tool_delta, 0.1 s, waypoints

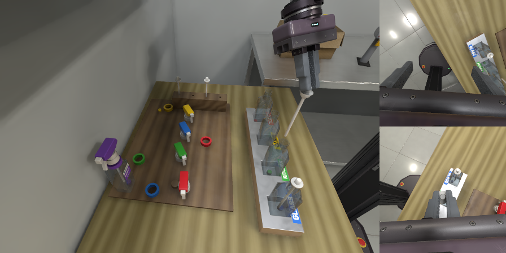R 242 216 338, 22 82 -53, -92 0 -38, 11. L 363 176 52, 0 100 0, -74 0 67, 110. Base. Camera 562, -1 70 71, 100 2 0

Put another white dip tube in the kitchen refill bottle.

R502499508500500500496 L499500500500500500500 B500500500
